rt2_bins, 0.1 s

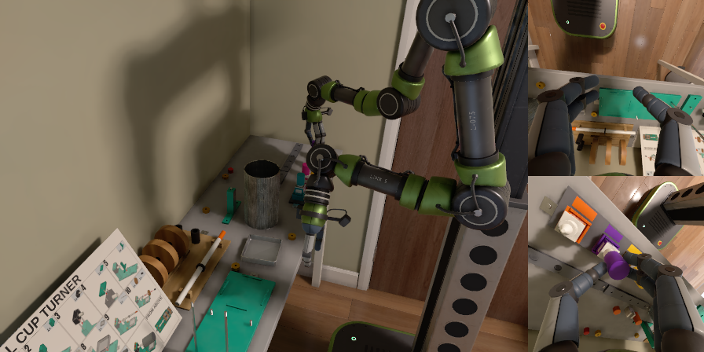R 430 -468 919, -19 18 -96, -67 69 26, 21, tips 0 -20 145, 12 18 146, -12 18 146. L 293 250 993, 0 0 -100, 0 100 0, 47, tips 0 33 145, 12 -31 147, -12 -31 147. Base. Camera 157 1104 1751, 25 -81 -53, -95 -30 2

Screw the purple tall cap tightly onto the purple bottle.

0 128 127 127 127 127 109 243 128 128 128 128 128 128 128 128 128 128 128 128 128 128 128 159 128 128 128 128 128 128 128 128 128 128 128 128
